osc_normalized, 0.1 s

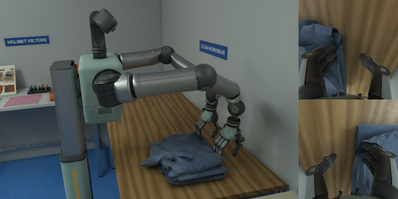R 595 -197 886, -13 1 -99, -99 -10 13, 65, tips 0 -41 145, 23 43 146, 0 42 146, -23 45 147. L 588 21 883, -12 1 -99, 99 -10 -12, 60, tips 0 38 145, 23 -41 146, 0 -40 146, -23 -37 146. Base. Camera 16 -1238 1558, 19 93 -32, 98 -22 -5

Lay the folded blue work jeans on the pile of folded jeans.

[0.022, -0.012, 0.001, 0.001, -0.008, 0.012, -0.10, 0.000, 0.000, 0.000, 0.000, 0.000, 0.000, 0.000, -0.008, 0.000, 0.000, 0.000, 0.000, 0.023, 0.007, 0.002, 0.000, -0.012, -0.007, -0.01, 0.000, 0.012, 0.000, 0.000, 0.010, 0.004, 0.000, -0.006, 0.001, 0.000, -0.007, 0.000, 0.000, 0.000, 0.000]
